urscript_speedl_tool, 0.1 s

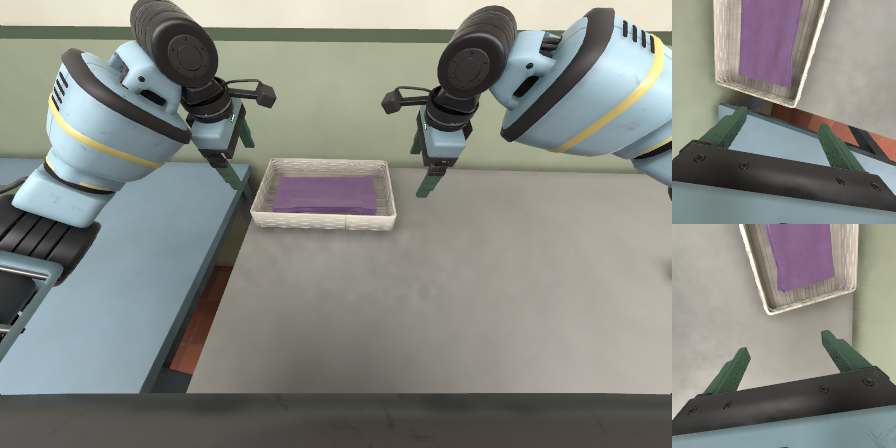R 169 276 376, 2 97 24, 4 -24 97, 100. L -189 268 388, 0 97 26, -4 26 -97, 98. Base. Head 0 50. Camera 484, 0 77 64, 100 0 0

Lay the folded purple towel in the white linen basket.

speedl(in_tool([-0.030, -0.040, -0.018, -0.05, -0.02, -0.05]), a=5) # right
rq_move(24) # right
speedl(in_tool([-0.004, 0.039, -0.027, 0.05, 0.00, 0.00]), a=5) # left
rq_move(27) # left
set_base([0.000, 0.000, 0.00])
set_head([0.00, 0.00])
